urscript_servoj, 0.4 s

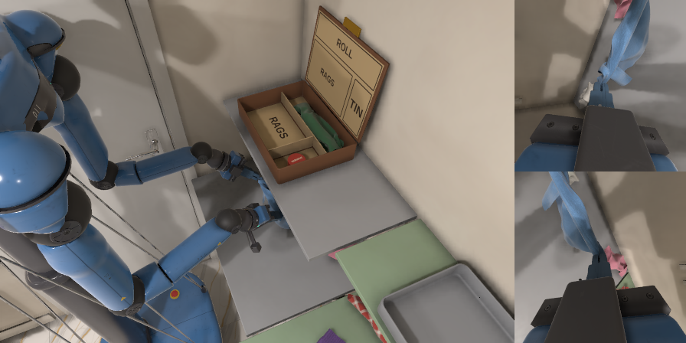R joints -19 -6 103 -2 -46 -62, 546 -60 210, 74 23 -63, 68 -25 69, 2. L joints -6 -8 105 10 -48 -79, 546 134 209, 73 -21 -64, -68 -23 -70, 2. Torso joints 811. Base. Camera 303 -669 1196, 20 63 -75, 93 -36 -5
servoj([-0.3311, -0.1049, 1.7955, -0.0273, -0.8072, -1.0737]) # right
rq_move(250) # right
servoj([-0.1098, -0.1449, 1.8375, 0.1794, -0.8376, -1.3858]) # left
rq_move(250) # left
set_torso([0.811])
set_base([0.000, 0.000, 0.0000])

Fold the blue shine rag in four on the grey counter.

servoj([-0.3303, -0.1081, 1.6602, -0.0122, -0.6974, -1.0854]) # right
rq_move(255) # right
servoj([-0.1061, -0.1469, 1.7036, 0.2084, -0.7409, -1.4304]) # left
rq_move(254) # left
